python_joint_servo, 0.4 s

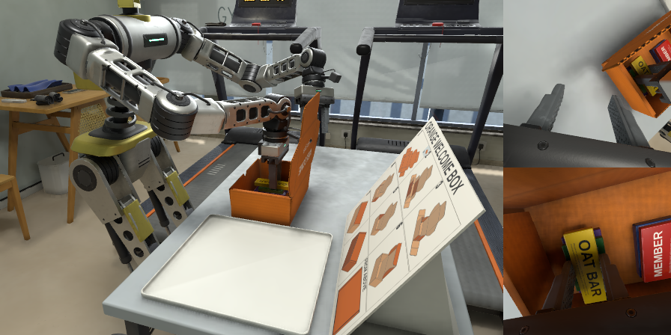R joints 63 14 -80 77 63 -87 62, 465 -31 799, 0 0 -100, -1 -100 0, 31. L joints 53 28 -42 83 67 -89 -12, 541 128 913, 15 -40 -91, -76 -63 15, 56. Torso joints 410. Base. Camera 706 -935 1219, -30 88 -38, 95 32 -1
right.servo_j([1.093, 0.246, -1.395, 1.352, 1.106, -1.515, 1.086])
right.gripper.move(0.031)
left.servo_j([0.929, 0.494, -0.732, 1.453, 1.162, -1.555, -0.212])
left.gripper.move(0.056)
torso.move(0.410)
base.move(0.000, 0.000, 0.000)

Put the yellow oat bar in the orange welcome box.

right.gripper.move(0.066)
